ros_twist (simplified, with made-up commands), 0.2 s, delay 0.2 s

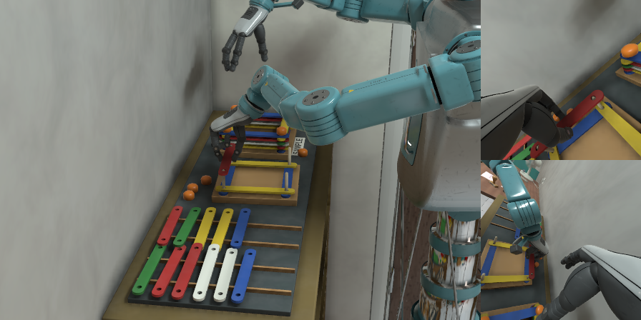R 524 -211 282, 1 0 -100, 64 77 0, 96, tips 15 -12 123, 21 106 124, 4 106 125. L 558 -50 88, 0 0 -100, -100 -2 0, 9, tips 15 -30 124, 15 -62 125, 6 -45 63. Base. Camera 317 1619 834, 11 -91 -41, -99 -12 -1

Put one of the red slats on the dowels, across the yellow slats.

right_twist: {linear: {x: 0.000, y: 0.000, z: 0.000}, angular: {x: 0.00, y: 0.00, z: 0.00}}
right_gripper: {position: 0.096}
right_thumb: {thumb_x: 0.000, thumb_y: 0.000, thumb_z: 0.000}
right_index: {index_x: 0.000, index_y: 0.000, index_z: 0.000}
right_middle: {middle_x: 0.000, middle_y: 0.000, middle_z: 0.000}
left_twist: {linear: {x: 0.000, y: -0.001, z: -0.069}, angular: {x: 0.00, y: 0.00, z: 0.00}}
left_gripper: {position: 0.000}
left_thumb: {thumb_x: 0.000, thumb_y: 0.000, thumb_z: 0.000}
left_index: {index_x: 0.000, index_y: 0.000, index_z: 0.000}
left_middle: {middle_x: 0.000, middle_y: 0.000, middle_z: 0.000}
cmd_vel: {linear: {x: 0.000, y: 0.000}, angular: {z: 0.00}}
